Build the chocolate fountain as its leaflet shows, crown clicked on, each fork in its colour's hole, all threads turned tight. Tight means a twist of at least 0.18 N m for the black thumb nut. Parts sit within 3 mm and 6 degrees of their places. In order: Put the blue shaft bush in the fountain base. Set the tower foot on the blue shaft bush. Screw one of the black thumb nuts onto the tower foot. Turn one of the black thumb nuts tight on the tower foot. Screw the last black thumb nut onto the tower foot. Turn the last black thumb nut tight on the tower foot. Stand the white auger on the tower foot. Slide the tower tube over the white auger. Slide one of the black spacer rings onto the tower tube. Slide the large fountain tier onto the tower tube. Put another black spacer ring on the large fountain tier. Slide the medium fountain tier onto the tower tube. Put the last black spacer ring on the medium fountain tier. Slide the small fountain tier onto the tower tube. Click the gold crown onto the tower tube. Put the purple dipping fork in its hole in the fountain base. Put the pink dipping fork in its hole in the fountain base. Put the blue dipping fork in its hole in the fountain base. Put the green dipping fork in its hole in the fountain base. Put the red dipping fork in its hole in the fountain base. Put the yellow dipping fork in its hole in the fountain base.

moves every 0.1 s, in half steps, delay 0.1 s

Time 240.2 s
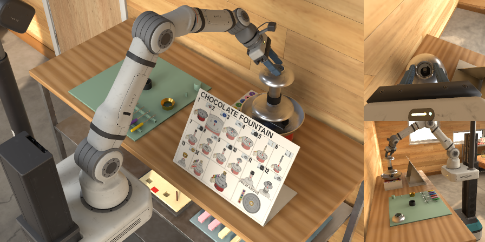C544 R574771593565575485477500403049e473695541

hold
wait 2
R500498497
R500498497499500501500
hold
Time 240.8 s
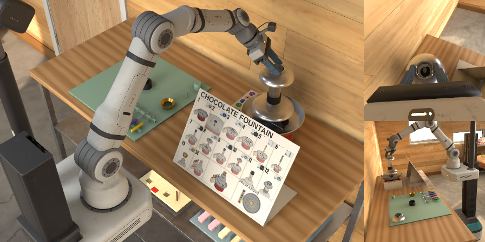C544 R574771593565575485477500403049e473695541

hold
hold
R499512499
R499528499
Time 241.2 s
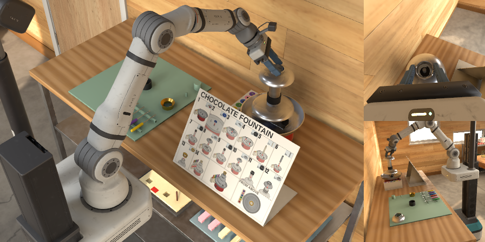C544 R574771593564575485477500403049e473695541

R500550500
R499566501
R499574501
R500568500
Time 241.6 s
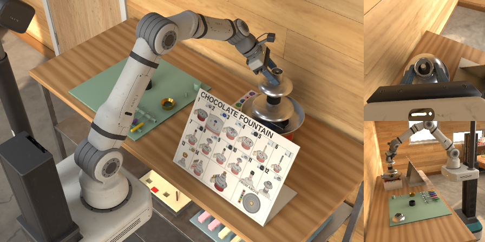C544 R574783593564575484477500403049e475698543

R499552499
R499534499
R499518501
R500508500
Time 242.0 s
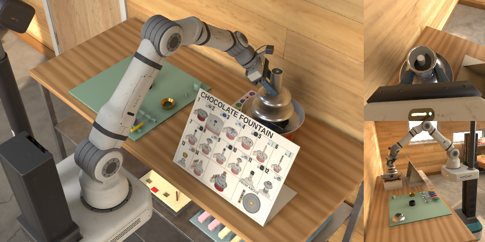C544 R574793593564575485477500403049e478702546

hold
R499502499
hold
R499502499500500500500
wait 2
R500498500
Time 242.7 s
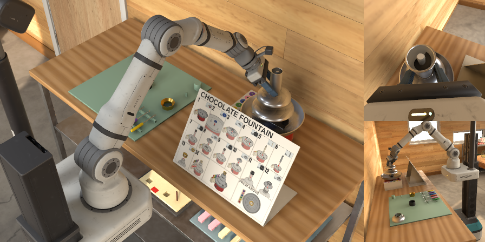C544 R574794593565575485477500403049e479702547

hold
hold
hold
R500500500500500500512
hold
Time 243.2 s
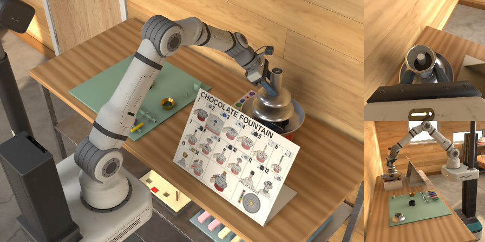C544 R574794593564575485477500403049e479702547

hold
hold
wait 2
R494494500
R484488501
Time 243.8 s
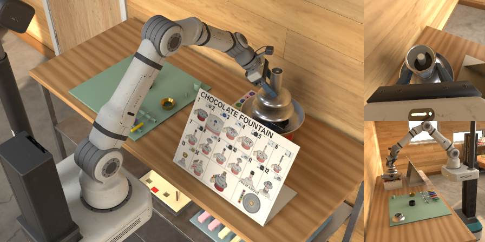C544 R574794593564575485477500403061e479702547

R469476508
R453468518
R432476534
R415490545
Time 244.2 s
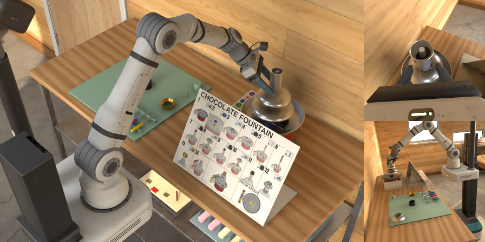C544 R569791594564575485477500403061e474699546

R404508556
R398522562500500500504
R397532566
R397536566
